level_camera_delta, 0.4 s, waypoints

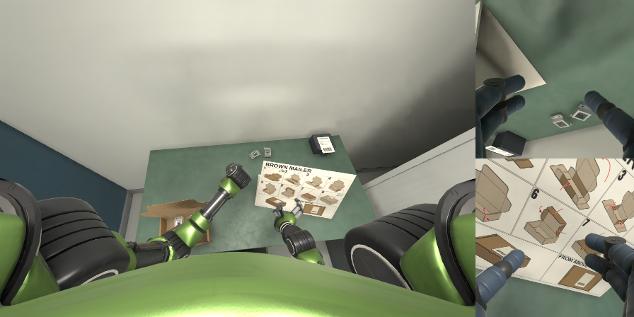R 237 807 188, 38 53 76, 80 -60 2, 62, tips 0 -40 145, 12 39 146, -12 39 147. L 27 856 349, 34 92 20, -72 11 69, 61, tips 0 40 145, 12 -38 146, -12 -38 146. Base. Head 0 62. Camera 986, 0 88 47, 100 0 0

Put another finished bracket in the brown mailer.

R500500501500500500501t500500500i500500500m500500500 L572490662512519501501t500500500i500500500m500500500
